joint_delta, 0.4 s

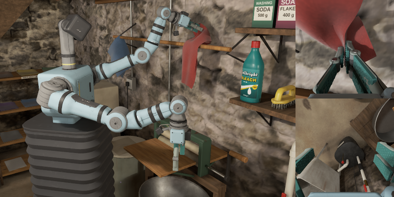R joints 68 0 46 0 -114 0, 552 -212 1127, 0 0 -100, 0 100 0, 120. L joints 106 10 54 -24 -92 6, 596 409 1603, 77 52 -37, -56 83 0, 2. Torso joints 502. Camera 638 -1181 1662, -20 94 -28, 98 20 0

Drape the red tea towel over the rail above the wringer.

R500500501500499500500 L498508478509499504498
